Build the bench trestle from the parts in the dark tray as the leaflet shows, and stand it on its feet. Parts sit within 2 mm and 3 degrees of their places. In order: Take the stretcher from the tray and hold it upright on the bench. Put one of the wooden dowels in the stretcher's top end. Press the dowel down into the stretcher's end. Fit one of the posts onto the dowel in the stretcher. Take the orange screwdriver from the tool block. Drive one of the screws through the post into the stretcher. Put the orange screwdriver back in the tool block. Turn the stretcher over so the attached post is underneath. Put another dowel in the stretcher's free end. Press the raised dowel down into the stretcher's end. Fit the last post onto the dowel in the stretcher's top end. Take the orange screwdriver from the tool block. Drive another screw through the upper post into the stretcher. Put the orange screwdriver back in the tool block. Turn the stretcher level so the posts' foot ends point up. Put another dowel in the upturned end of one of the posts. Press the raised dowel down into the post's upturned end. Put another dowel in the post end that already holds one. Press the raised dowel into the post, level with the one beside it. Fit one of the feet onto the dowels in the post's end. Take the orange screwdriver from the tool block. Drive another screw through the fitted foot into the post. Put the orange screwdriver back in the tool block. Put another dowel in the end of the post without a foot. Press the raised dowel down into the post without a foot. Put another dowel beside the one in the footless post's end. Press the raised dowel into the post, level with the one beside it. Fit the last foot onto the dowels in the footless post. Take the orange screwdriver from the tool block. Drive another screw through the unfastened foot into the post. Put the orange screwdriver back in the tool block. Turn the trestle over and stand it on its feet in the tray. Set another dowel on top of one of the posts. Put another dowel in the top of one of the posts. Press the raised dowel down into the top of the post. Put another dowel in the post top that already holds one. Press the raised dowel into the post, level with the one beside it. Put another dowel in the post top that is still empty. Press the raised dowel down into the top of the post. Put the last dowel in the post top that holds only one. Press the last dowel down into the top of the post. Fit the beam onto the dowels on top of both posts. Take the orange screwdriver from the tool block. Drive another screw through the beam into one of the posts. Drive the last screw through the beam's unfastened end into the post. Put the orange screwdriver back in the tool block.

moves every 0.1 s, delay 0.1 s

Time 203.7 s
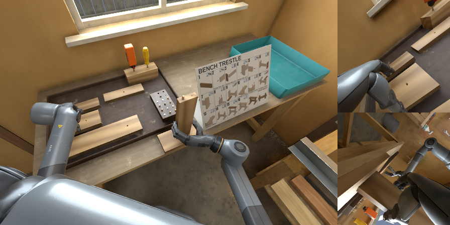C553 R514634340456499590410501456063t517508624i527588625m506588624r484588621e567619224 L390649355499600503542503409096t517510623i529398625m506396624r482396621e418613246

Ri501473497m498483497r495493500 L500517500
Ri501473497m498483497r495493500 L501512501
Ri501473497m498483497r495493500 L501508501
Ri501473497m498483497r495493500
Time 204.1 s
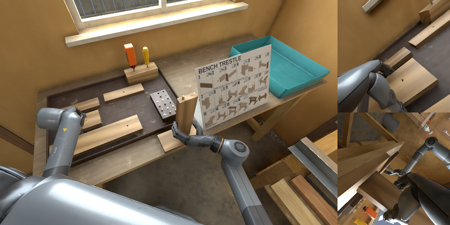C553 R515634340456499590410501456063t517508624i527588625m506588624r484588621e567619224 L390654355499600502542503409096t517510623i529398625m506396624r482396621e420614245

Rt506548487i501473497m498482497r495493500 L500501500
Ri501473497m498483497r495493500
Ri501473497m498483497r495493500
Ri501473497m498483497r495493500
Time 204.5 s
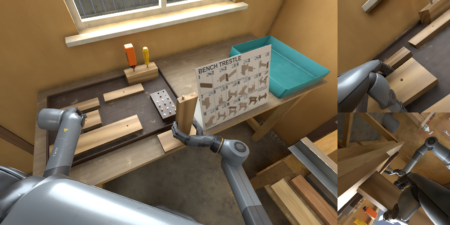C553 R514634340456499590410501456063t517508624i527588625m506588624r484588621e567619224 L390655356499600503542503409096t517510623i529397625m506396624r482396621e420614245

Ri501473497m498482497r495493500 Lt500496501m500501500r500502500
Ri501473497m498482497r495493500 Lt500492501m500505500r501506500
Ri501473497m498483497r495493500
Ri501473497m498483497r495493500 Lt500499500m500505500r501506500
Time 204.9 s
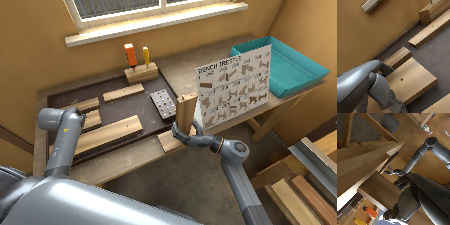C553 R514634340456499590410501456063t517508624i527587625m506588624r484588621e567619224 L390655355499600503542503409092t517506623i529397625m506399624r483400621e420614245

Ri501473497m498483497r495493500 Lm500505500r500501500
Ri501473497m498482497r495493500 Lm500505500
Ri501473497m498482497r495493500 Lt500494501i500501500m500501500r500501500
Ri501473497m498483497r495493500 Lt501474503i499511503m500505501r500504501
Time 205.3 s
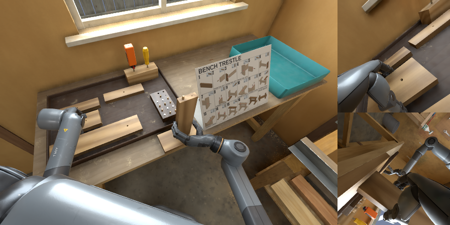C553 R515634340456499590410501456063t517508624i527587625m506588624r484588621e567619224 L390655355499600503542503409091t517508623i529397625m506402624r483402621e420614245

Ri501473497m498483497r495493500 Lt502455499i498522504m500511500r500507501
Ri501473497m498483497r495493500 Lt503446495i498527504m500515500r501508501
Ri501473497m498482497r495493500 Li498526503m500516499
Ri501473497m498482497r495493500 Lt503448494i498527503
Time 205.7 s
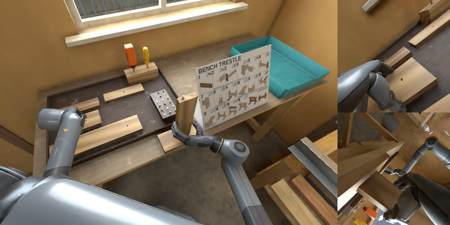C553 R514634340456499590410501456063t517508624i527588625m506588624r484588621e567619224 L390655355499600503542503409085t516503624i528400625m506402625r483402621e420614245

Ri501473497m498483497r495493500 Li498527503m500517499
Ri501473497m498483497r495493500 Li498526503
Ri501473497m498483497r495493500
Ri501473497m498482497r495493500
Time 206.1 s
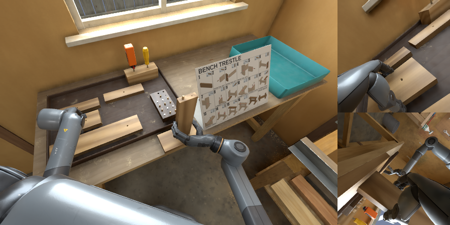C553 R514634340456499590410501456063t517508624i527588625m506588624r484588621e567619224 L390655355499600503542503409085t516503624i528400626m506402625r483402621e420614245

Ri501473497m498482497r495493500
Ri501473497m498483497r495493500
Ri501473497m498483497r495493500
Ri501473497m498483497r495493500
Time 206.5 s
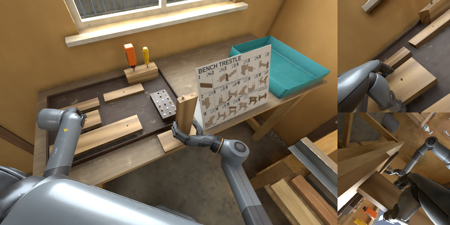C553 R514634340456499590410501456063t517508624i527588625m506588624r484588621e567619224 L390655355499600503542503409085t516503624i528400626m506402625r483402621e420614245

Ri501473497m498482497r495493500
Ri501473497m498482497r495493500
Ri501473497m498483497r495493500
Ri501473497m498483497r495493500
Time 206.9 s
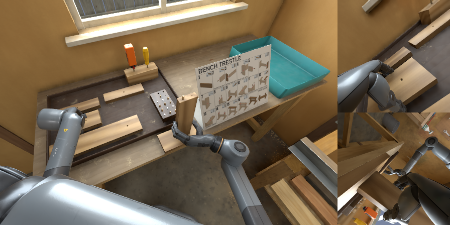C553 R514634340456499590410501456063t517508624i527588625m506588624r484588621e567619224 L390655355499600503542503409085t516503624i528400626m506402625r483402621e420614245

Ri501473497m498483497r495493500
Ri501473497m498482497r495493500
Ri501473497m498482497r495493500
Ri501473497m498483497r495493500
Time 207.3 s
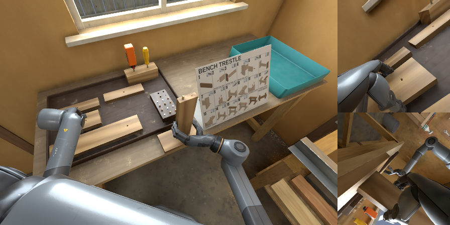C553 R514634340456499590410501456063t517508624i527587625m506588624r484588621e567619224 L390655355499600503542503409085t516503624i528400626m506402625r483402621e420614245

Ri501473497m498483497r495493500
Rt507548487i501473497m498483497r495493500
Ri501473497m498482497r495493500 L499500501e491496498
Ri501473497m498482497r495493500 Le475488495
